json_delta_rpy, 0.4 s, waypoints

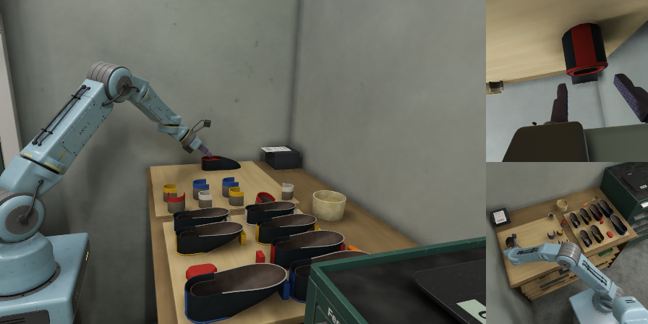R 603 417 82, 77 -1 -64, 0 100 -1, 65. Camera 357 -820 416, 29 92 -28, 96 -29 3

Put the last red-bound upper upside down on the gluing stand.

{"arm": {"position": {"x": 12.4, "y": 3.8, "z": -46.9}, "rotation": {"roll": 0.0, "pitch": 0.1, "yaw": 3.4}}}
